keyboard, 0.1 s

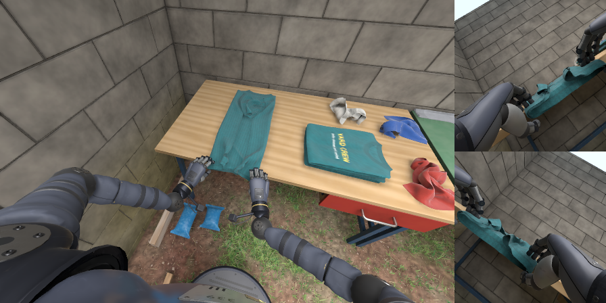R 109 658 404, 2 57 82, 1 -82 57, 35, tips 16 22 124, 21 72 126, 4 72 126, -13 69 122, -28 69 109. L -78 658 458, 42 57 70, -30 82 -49, 35, tips 15 -22 124, 21 -72 125, 4 -72 126, -12 -68 121, -27 -69 109. Base. Head 15 50. Camera 1452, 0 77 64, 100 0 0

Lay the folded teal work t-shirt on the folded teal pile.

R> r1 w1 x8 thumb 0 1 0 index 0 -1 0 middle 0 -2 1 ring 0 -2 0 little 0 -2 0 L> r1 w1 x10 thumb 0 -2 0 middle 0 1 0 ring 0 2 0 little 0 2 0
